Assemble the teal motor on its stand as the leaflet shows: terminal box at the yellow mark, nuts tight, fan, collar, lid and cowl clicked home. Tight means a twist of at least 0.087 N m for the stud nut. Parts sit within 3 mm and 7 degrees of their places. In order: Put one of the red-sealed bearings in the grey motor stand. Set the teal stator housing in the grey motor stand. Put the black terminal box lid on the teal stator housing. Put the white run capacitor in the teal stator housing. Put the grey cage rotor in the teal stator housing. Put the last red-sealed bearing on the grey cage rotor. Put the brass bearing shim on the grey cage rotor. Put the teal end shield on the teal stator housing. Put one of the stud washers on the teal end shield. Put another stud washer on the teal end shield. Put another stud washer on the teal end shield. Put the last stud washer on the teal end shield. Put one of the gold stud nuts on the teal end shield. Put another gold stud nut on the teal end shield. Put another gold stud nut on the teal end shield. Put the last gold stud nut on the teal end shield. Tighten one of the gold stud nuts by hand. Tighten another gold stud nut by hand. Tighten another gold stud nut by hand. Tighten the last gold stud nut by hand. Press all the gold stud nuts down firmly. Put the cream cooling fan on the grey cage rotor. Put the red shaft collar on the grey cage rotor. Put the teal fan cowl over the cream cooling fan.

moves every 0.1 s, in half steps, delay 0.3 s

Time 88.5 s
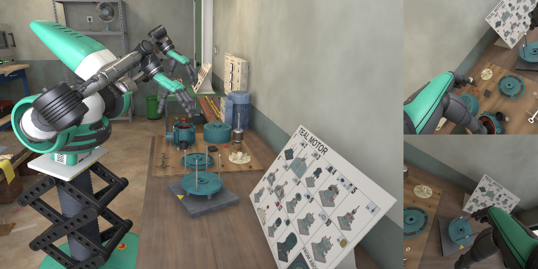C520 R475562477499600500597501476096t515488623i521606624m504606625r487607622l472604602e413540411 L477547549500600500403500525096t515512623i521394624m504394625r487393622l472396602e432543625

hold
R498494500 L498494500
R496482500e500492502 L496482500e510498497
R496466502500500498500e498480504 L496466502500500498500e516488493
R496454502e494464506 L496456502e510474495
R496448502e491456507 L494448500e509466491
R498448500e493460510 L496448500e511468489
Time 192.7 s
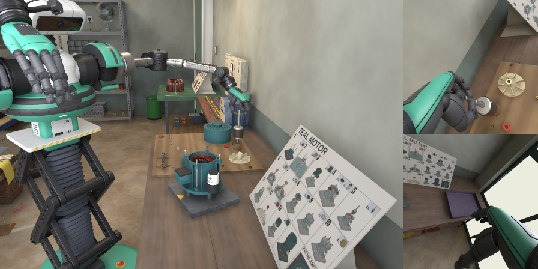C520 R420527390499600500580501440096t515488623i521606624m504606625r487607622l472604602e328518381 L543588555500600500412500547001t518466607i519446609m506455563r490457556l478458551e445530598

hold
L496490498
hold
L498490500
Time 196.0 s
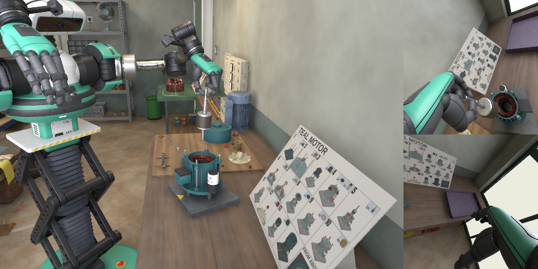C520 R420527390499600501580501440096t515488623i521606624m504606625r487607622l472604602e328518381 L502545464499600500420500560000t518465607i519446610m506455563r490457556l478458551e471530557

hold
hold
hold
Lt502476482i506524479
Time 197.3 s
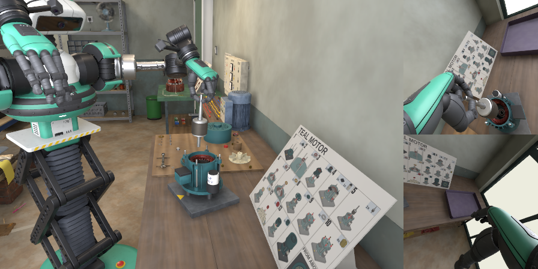C520 R420527390499600501580501440096t515488623i521606624m504606625r487607622l472604602e328518381 L499549458499600499421500561000t518465607i519446610m506455563r490457556l478458551e471531553

L496500502498500494500
L496508502498500496500
L498514502
L498518502
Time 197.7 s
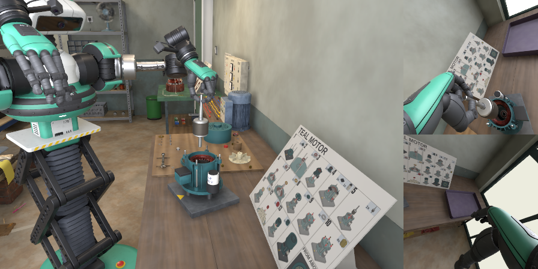C520 R420527390499600501580501440096t515488623i521606624m504606625r487607622l472604602e328518381 L500549458504600498421504561000t518465607i519446610m506455563r490457556l478458551e471531554

L498526502
L498530500
L498532500
L498534502
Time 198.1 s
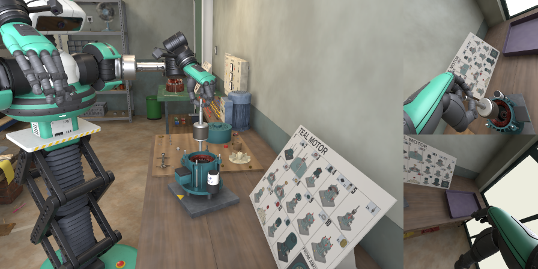C520 R420527390499600501580501440096t515488623i521606624m504606625r487607622l472604602e328518381 L499553458506600497421506561000t518465607i519446610m506455563r490457556l478458551e471533556

L498534502
L498532502
L498522500
L496514500
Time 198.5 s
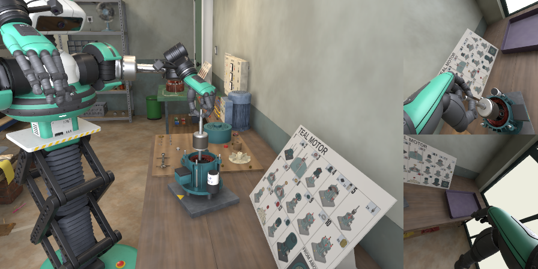C520 R420527390499600501580501440096t515488623i521606624m504606625r487607622l472604602e328518381 L500562458506600497421506561000t518465607i519446610m506455563r490457556l478458551e470536557

L496504500
hold
L498492502
hold
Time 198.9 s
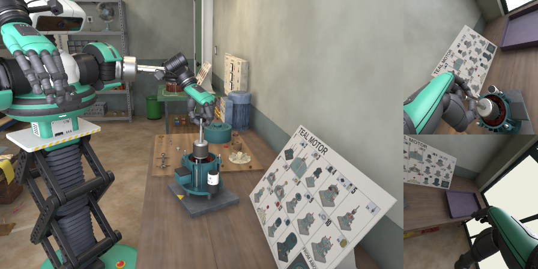C520 R420527390499600501580501440096t515488623i521606624m504606625r487607622l472604602e328518381 L500568458506600497421506561000t518465607i519446610m506455563r490457556l478458551e470539558

hold
L500494500498500498500
L500494500496500496500
L500504500498500496500
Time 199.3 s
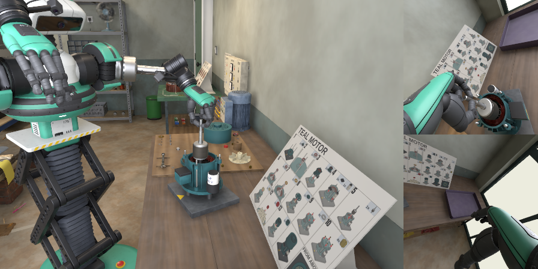C520 R420527390499600501580501440096t515488623i521606624m504606625r487607622l472604602e328518381 L500569458506600497421506561000t518465607i519446610m506455563r490457556l478458551e470539558

L500514500e500498506
L498522500
L498524502
L498530502
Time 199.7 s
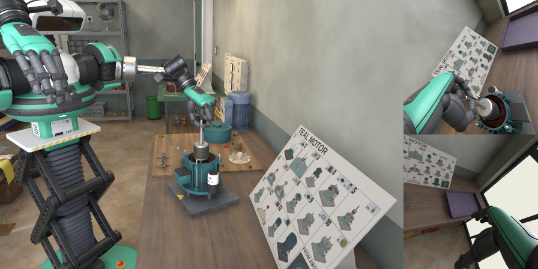C520 R420527390499600501580501440096t515488623i521606624m504606625r487607622l472604602e328518381 L500570458508600496421509561000t518465607i519446610m506455563r490457556l478458551e470539559

L498534502
L498536502
L498532500
L498524500
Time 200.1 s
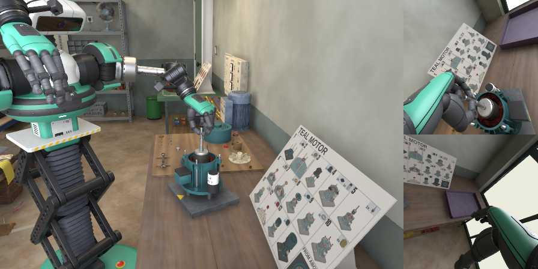C520 R420527390499600501580501440096t515488623i521606624m504606625r487607622l472604602e328518381 L500577458509600496421509561000t518465607i519446610m506455563r490457556l478458551e469541560

L496514502
L498504502
hold
hold
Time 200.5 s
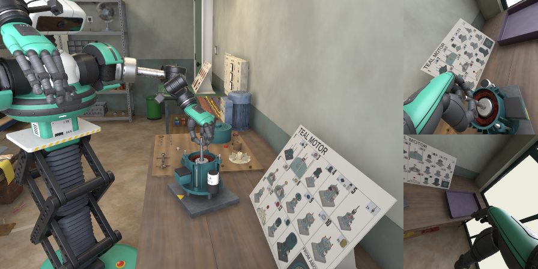C520 R420527390499600501580501440096t515488623i521606624m504606625r487607622l472604602e328518381 L500585458509600496421509561000t518465608i519446610m506455563r490457556l478458551e469544560

hold
L498500500t500481488i504519485
Lt500493496i502507495
L498500502500500500500t500501500i500499500
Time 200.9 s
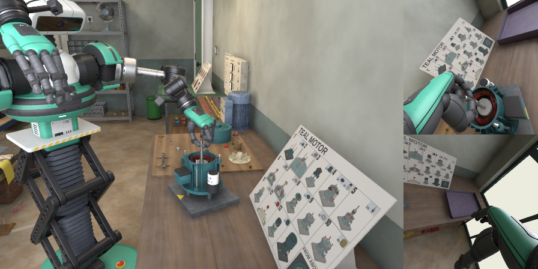C520 R420527390499600501580501440096t515488623i521606624m504606625r487607622l472604602e328518381 L500586458509600496421509561000t518465607i519446610m506455563r490457556l478458551e469544560

Lt500502500
Lt500502500i498498500
Lt500503500i499498500
Lt500505499i499493499m500501502r500501501l500501501
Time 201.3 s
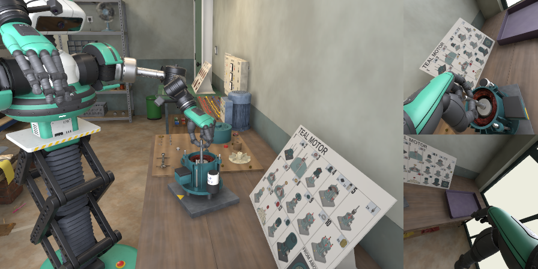C520 R419527390499600501580501440096t515488623i521606624m504606625r487607622l472604602e328518381 L500586458509600496421510560001t518466607i520445610m506455563r490457556l478458551e469544560

Lt500508499i499487498m500500502r500501502
Lt500504500i499487497m500502507r500502506l501502505
Lt500501500i500495499m500502508r500501504l501501503
Lt500498500i500501500m500501508r500503504l501501506
